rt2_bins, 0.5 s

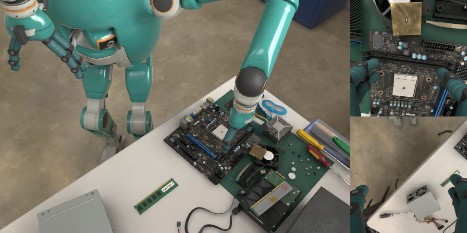R 440 9 337, 0 0 -100, 0 100 0, 126, tips 0 -75 146, 12 74 147, -12 74 147. L 382 470 38, 1 0 -100, 83 -56 1, 92, tips 0 55 146, 12 -54 147, -12 -54 147. Camera 930 336 835, -61 -5 -79, -9 100 0

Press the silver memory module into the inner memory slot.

0 128 128 128 128 128 128 0 128 128 128 128 128 128 128 128 128 128 128 143 128 128 128 70 128 128 128 128 128 128 128 128 128
